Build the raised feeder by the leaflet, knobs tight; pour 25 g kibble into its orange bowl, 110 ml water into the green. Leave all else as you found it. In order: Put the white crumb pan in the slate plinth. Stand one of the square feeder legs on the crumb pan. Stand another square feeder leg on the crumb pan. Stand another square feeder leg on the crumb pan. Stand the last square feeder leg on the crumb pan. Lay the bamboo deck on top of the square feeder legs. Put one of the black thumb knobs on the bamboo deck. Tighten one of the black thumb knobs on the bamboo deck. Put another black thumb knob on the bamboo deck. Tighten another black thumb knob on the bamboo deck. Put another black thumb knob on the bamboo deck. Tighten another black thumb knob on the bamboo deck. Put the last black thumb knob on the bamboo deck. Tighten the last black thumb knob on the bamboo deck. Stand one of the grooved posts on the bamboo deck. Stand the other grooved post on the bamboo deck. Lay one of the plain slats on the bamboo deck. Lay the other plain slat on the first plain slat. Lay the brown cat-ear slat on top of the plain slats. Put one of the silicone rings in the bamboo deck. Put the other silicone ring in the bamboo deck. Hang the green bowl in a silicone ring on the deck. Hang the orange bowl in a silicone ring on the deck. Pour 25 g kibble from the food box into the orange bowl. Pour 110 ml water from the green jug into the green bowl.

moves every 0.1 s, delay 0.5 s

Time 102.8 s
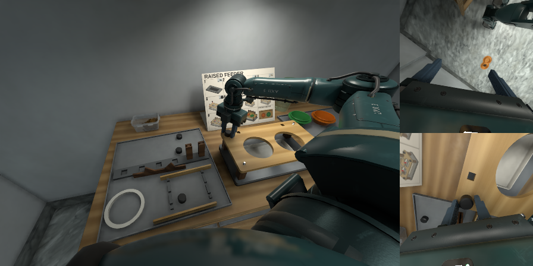C542 R532608367500600500583500444037e595543327 L388570217500600500569500428110e395548150 E466542

R500500500500445500500e500498501
R500500500500444500500
R500500500500443500500
R500500500499444500500
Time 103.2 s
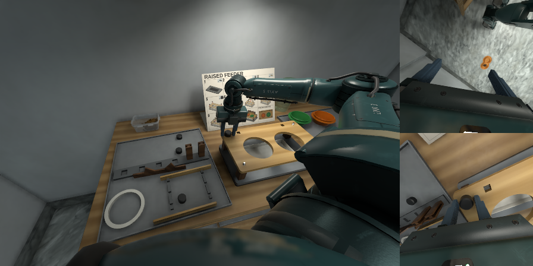C542 R532608367500600500597500523037e595543326 L388571217500600500569500428110e395548149 E466542

R500500501499444500500
R500500500500444500500
R500500500500444500500e501497501
R500500500500445500500
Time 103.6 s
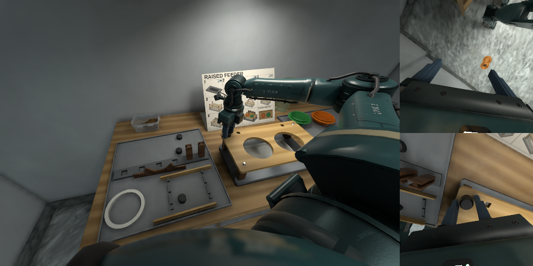C542 R532609367500600501550499587037e596543326 L388571217500600500569500428110e395548149 E466542

R500500500500444500500
R500501499499444500500
R500500500499445500500
R500499501500444500500
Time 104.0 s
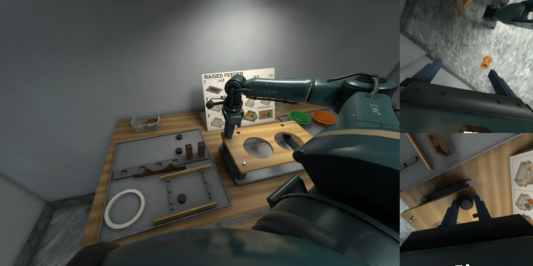C542 R532609367500600500470500596037e595543326 L388571217500600500569500428110e395548149 E466542

R500500500500444500500
R500500500500444500500e500497500 Le499500500
R500500500500445500500
R500499500500444500500
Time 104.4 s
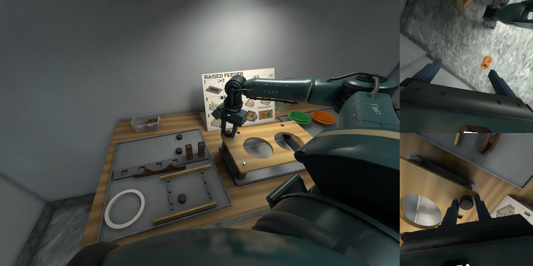C542 R532609367500600500410500543037e595543326 L388571217500600500569500428110e395548149 E466542

R500500500500452499500
R500500500500473500500
hold
hold
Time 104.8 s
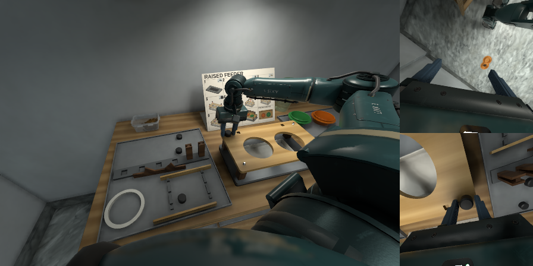C542 R532607367499600501407500464037e595542326 L388570217500600500569500428110e395547149 E466542

R500501500500500500463
hold
hold
hold
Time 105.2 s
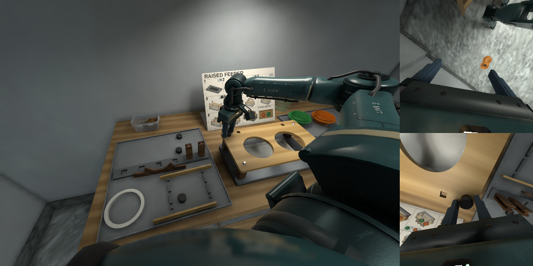C542 R532607367499600501431500427037e596542326 L388570217500600500569500428110e395547149 E466542

R500500500500509500500
R500500500500530500500
R500500500500548500500
R500500500500555500500e499499502
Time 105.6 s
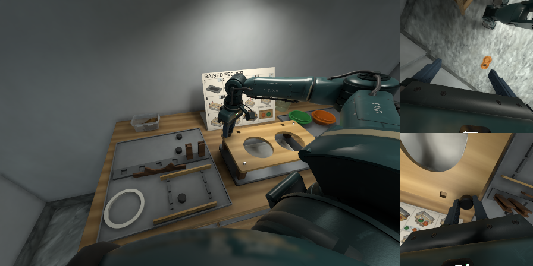C542 R532608367499600501432500427029e596542326 L388570217500600500569500428110e395547149 E466542

R500500500500556500500
R500500500500557500500
R500500500500556500500
R500500500500556500500
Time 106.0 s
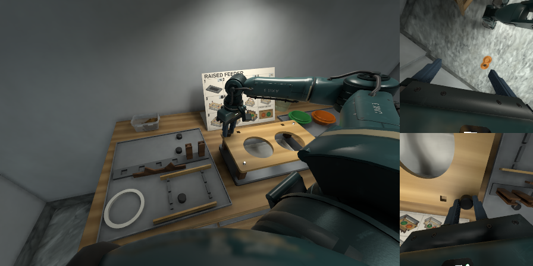C542 R532608367500600501409500458029e596542326 L388570217500600500569500428110e395547149 E466542

R500500500500556500500e500498501
R500500500500556500500 Le499503502
R500500500500556500500
R499500500500555500500
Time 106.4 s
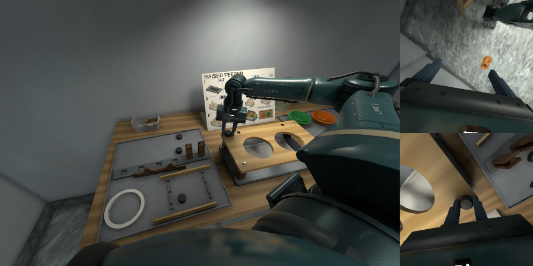C542 R532608367500600500408500539029e595543326 L388570217500600500569500428110e395547149 E466542

R499500500501556500500
R499500500501556500500e500498501
R500500500500556500500
R500500500500555500500
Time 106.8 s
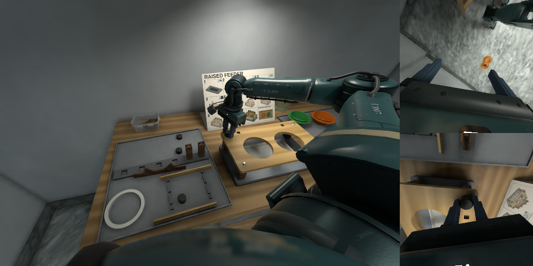C542 R533608367500600500466500594029e595543326 L388570217500600500569500428110e395548150 E466542

R500500500501556500500
R500500500501556500500
R500500500500556500500
R500500500500555500500e499497501 Le500500499
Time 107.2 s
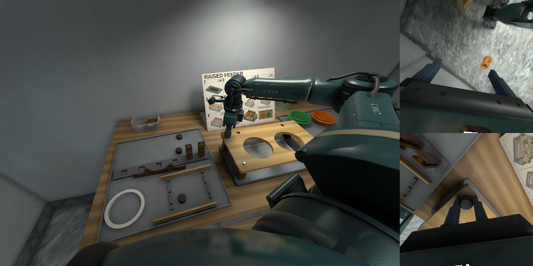C542 R532609367500600500545500589029e595543327 L388571217500600500569500428110e395548149 E466542

R500500500500556500500
R500500500500556500500
R500500500500556500500
R500500500500555500500
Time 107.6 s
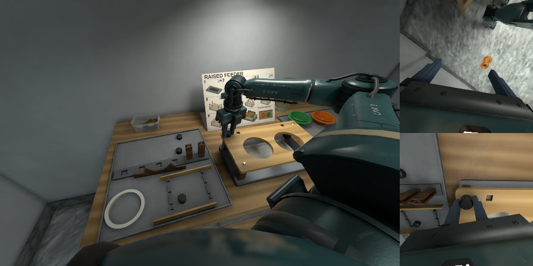C542 R532609367500600500596500528029e595544326 L388571217500600500569500428110e395548149 E466542

R500500500500556500500
R500500500500556500500
R500500500500557500500e500498501
R500500500500556500500
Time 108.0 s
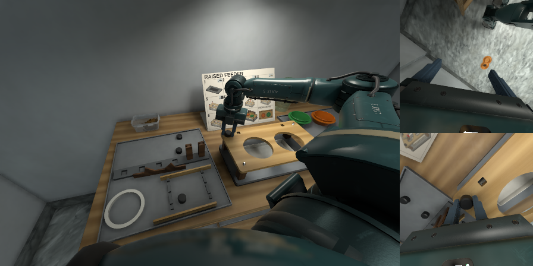C542 R532609367500600500586500449029e595543326 L388571217500600500569500428110e395548149 E466542

R500500500500547500500
R500500500500527500500
hold
hold
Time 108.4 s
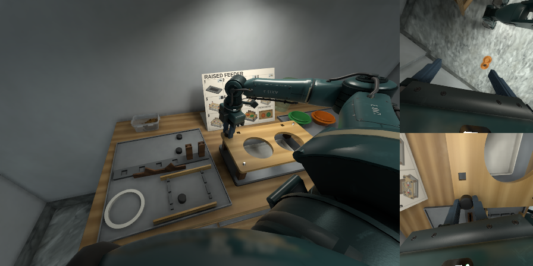C542 R532609367499600500520501402029e596543326 L388571217500600500569500428110e395548149 E466542

R500500500500500500510
R500500500500500500508
hold
hold
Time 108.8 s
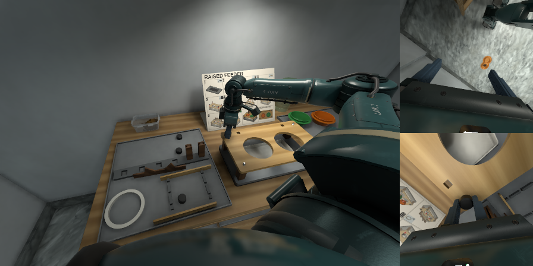C542 R532609367499600500476500403029e596543326 L388571217500600500569500428110e395548149 E466542

R500500500500498500500
R500500500500481500500
R500500500500460499500
R500500500500448499500
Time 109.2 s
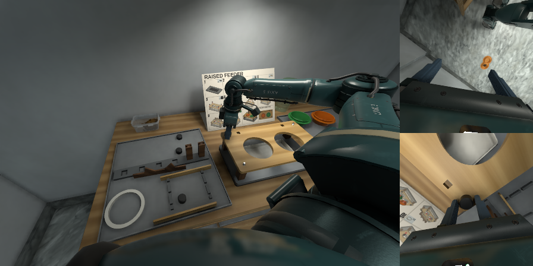C542 R532609367499600501476500403037e596543326 L388571217500600500569500428110e395548149 E466542

R500499500500445500500e500498501
R500499500499445500500
R500499500499443500500
R500500500500444500500
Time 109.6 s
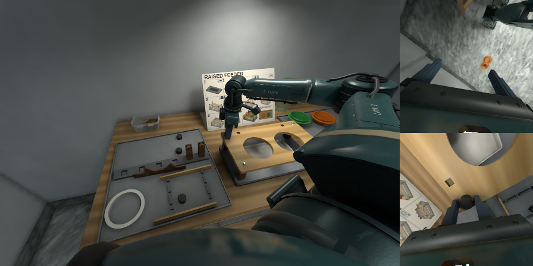C542 R532609367500600501505501400037e595543326 L388571217500600500569500428110e395548149 E466542

R500500500500444500500
R500500500500445500500
R500500500500445500500e500497500 Le499500500
R500500500500443500500
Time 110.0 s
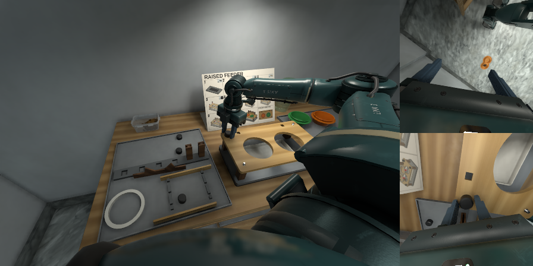C542 R532609367500600500576500435037e595543327 L388571217500600500569500428110e395548149 E466542

R499499500499444500500
R500500500499444500500
R500500500500445500500
R500500500500444500500
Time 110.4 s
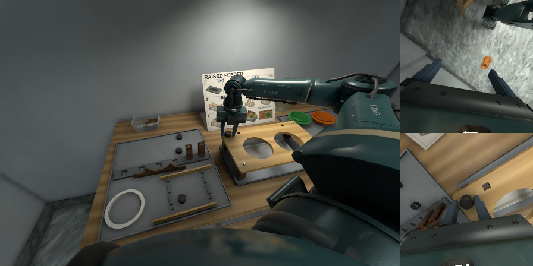C542 R533608367500600501599500512037e595543326 L388570217500600500569500428110e395547149 E466542

R500500500500443500500
R500500500499444500500e500498501
R500500500499444500500 Le500502500
R500500500500444500500
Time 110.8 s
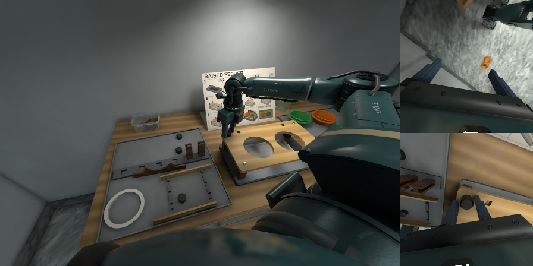C542 R532608367500600501559500581037e595542326 L388570217500600500569500428110e395547149 E466542

R500500500500445500500
R500499500500444500500
R500500500499444500500
R500500500499444500500e500497500 Le500500499
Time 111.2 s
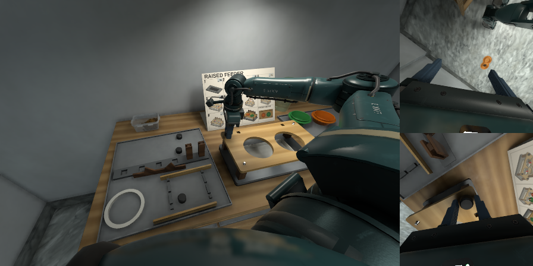C542 R532608367500600500480500598037e595542327 L388570217500600500569500428110e395547149 E466542

R500500500500444500500
R500499500500444500500
R500500500500444500500
R500500500500445500500
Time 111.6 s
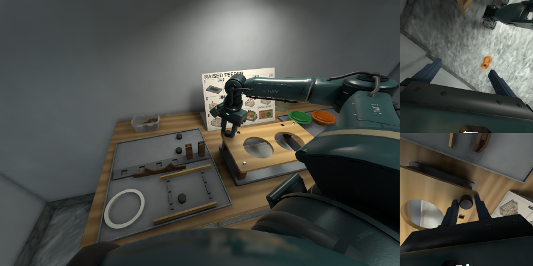C542 R532608367500600500415500553037e595543326 L388570217500600500569500428110e395548150 E466542

R500500500500446500500
R500500500500463500500
R500500500500485500500
hold
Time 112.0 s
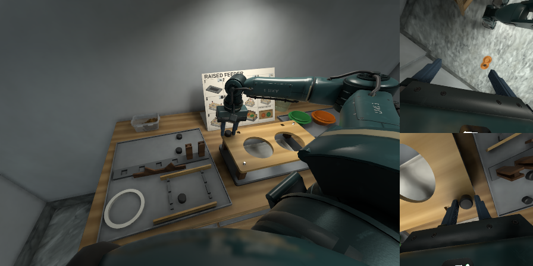C542 R532608367500600501404500473037e596542326 L388570217500600500569500428110e395547149 E466542

R500500500500500499463
hold
hold
hold
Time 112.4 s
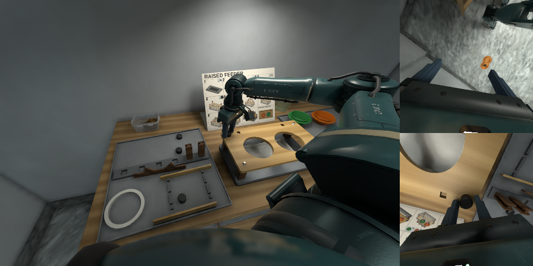C542 R532608367499600501431500428037e596543326 L388570217500600500569500428110e395547149 E466542

R500500500500501500500
R500500500500518500500e500497501
R500500500500541500500
R500500500500553500500
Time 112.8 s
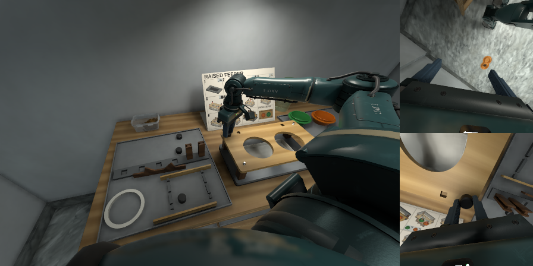C542 R532608367500600501431501428029e595543327 L388570217500600500569500428110e395547149 E466542

R500500500500555500500
R500500500500556500500
R500500500500556500500
R500500500501556500500e500497500 Le499500500
R500500500501556500500
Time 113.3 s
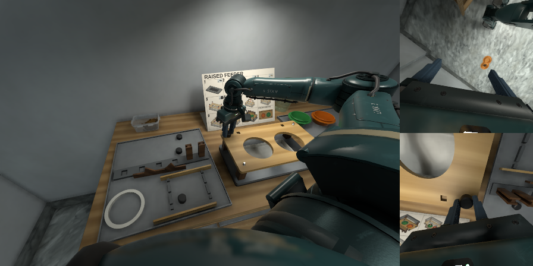C542 R532608367500600500409500459029e595543327 L388571217500600500569500428110e395547149 E466542

R500500500500556500500
R500500500500557500500
R500500500501556500500
R500500500501555500500
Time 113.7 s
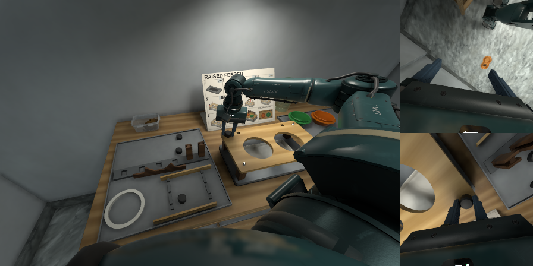C542 R532608367500600500408500538029e595543327 L388571217500600500569500428110e395547149 E466542

R500500500500555500500
R500500500500556500500e500498501
R500500500501556500500 Le499504502
R500500500501556500500
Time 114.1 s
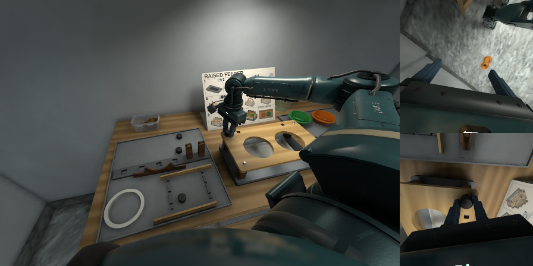C542 R532607367500600500466500594029e595542326 L388570217500600500569500428110e395547149 E466542

R500500500500556500500
R500500500500555500500
R500500500501556500500e499498502
R500500500501557500500
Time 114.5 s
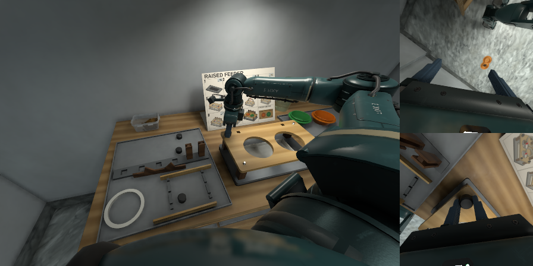C542 R532608367500600500545500589029e595542326 L388570217500600500569500428110e395547149 E466542

R500500500500556500500
R500500500500556500500
R500500500500556500500
R500500500500556500500
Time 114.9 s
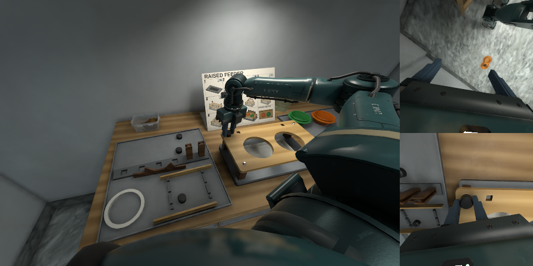C542 R532608367500600500596500528029e596542326 L388570217500600500569500428110e395548150 E466542

R500500500500557500500e499497501 Le500500499
R500500500500557500500
R500500500500556500500
R500500500500554500500
